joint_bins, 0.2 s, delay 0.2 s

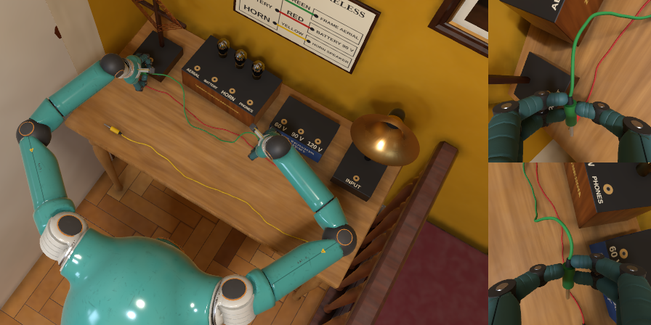R joints 93 65 -56 104 77 -73 82, 595 -142 116, 36 26 -89, 88 -41 24, 8, tips 0 -15 129, 12 9 130, -12 11 131. L joints 86 67 -48 79 75 -67 41, 702 300 100, 48 -15 -86, -87 -22 -45, 8, tips 0 14 129, 12 -10 130, -12 -11 131. Torso joints 391. Base. Camera -93 -236 1743, 35 7 -93, 34 -94 6

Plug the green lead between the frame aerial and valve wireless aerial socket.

130 112 131 119 104 151 148 0 128 128 128 128 128 128 128 128 128 115 131 139 135 115 158 162 0 128 128 128 128 128 128 128 128 128 127 128 128 128
